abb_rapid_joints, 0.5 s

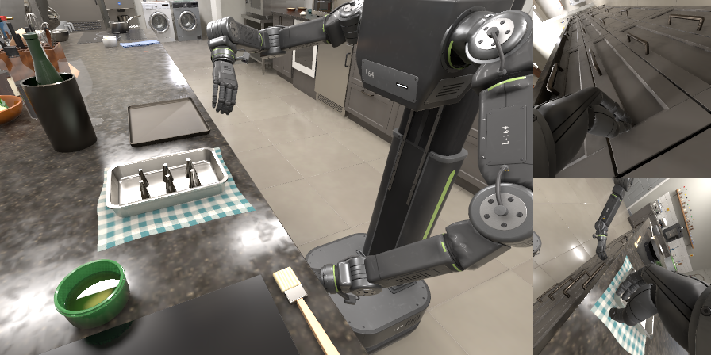R joints 58 56 -51 108 93 -69 -53, 505 -181 1023, 30 0 -95, 0 100 0, 23, tips 13 21 105, 18 57 106, 4 56 105, -10 57 102, -23 59 92. L joints 31 43 -89 73 -101 -32 84, 514 206 698, 92 13 -37, -14 99 0, 0, tips 12 -37 104, 18 -44 106, 4 -45 105, -10 -40 101, -23 -44 92. Torso joints 749. Camera 692 565 1319, -32 -76 -57, -92 39 -1
T_ROB_R: MoveAbsJ [58.1,56.5,-51.3,108.4,93.1,-68.6,-52.7], vmax, fine, tool0;
T_ROB_R: g_MoveTo 22.6;
T_ROB_R: Set_thumb [12.9,21.5,104.5];
T_ROB_R: Set_index [18.0,57.0,105.5];
T_ROB_R: Set_middle [3.6,56.5,105.1];
T_ROB_R: Set_ring [-10.3,56.8,102.0];
T_ROB_R: Set_little [-23.1,58.6,91.9];
T_ROB_L: MoveAbsJ [31.4,43.2,-88.6,72.7,-100.9,-32.1,84.3], vmax, fine, tool0;
T_ROB_L: g_MoveTo 0.0;
T_ROB_L: Set_thumb [11.9,-36.6,104.1];
T_ROB_L: Set_index [18.3,-43.7,105.9];
T_ROB_L: Set_middle [3.7,-44.9,105.1];
T_ROB_L: Set_ring [-9.9,-40.2,101.0];
T_ROB_L: Set_little [-23.2,-43.7,91.8];
Set_torso [749.1];

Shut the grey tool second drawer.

T_ROB_R: MoveAbsJ [58.1,56.5,-51.3,108.5,93.1,-68.6,-52.6], vmax, fine, tool0;
T_ROB_R: g_MoveTo 23.0;
T_ROB_R: Set_thumb [12.9,21.6,104.5];
T_ROB_R: Set_index [17.7,57.1,105.4];
T_ROB_R: Set_middle [3.7,56.5,105.0];
T_ROB_R: Set_ring [-10.4,56.2,101.8];
T_ROB_R: Set_little [-23.1,58.0,91.9];
T_ROB_L: MoveAbsJ [24.8,50.8,-85.3,87.4,-93.7,-33.5,71.3], vmax, fine, tool0;
T_ROB_L: g_MoveTo 30.1;
T_ROB_L: Set_thumb [12.0,-17.0,104.2];
T_ROB_L: Set_index [17.5,-61.3,106.0];
T_ROB_L: Set_middle [3.7,-61.3,105.3];
T_ROB_L: Set_ring [-10.7,-61.6,102.5];
T_ROB_L: Set_little [-23.3,-62.1,91.9];
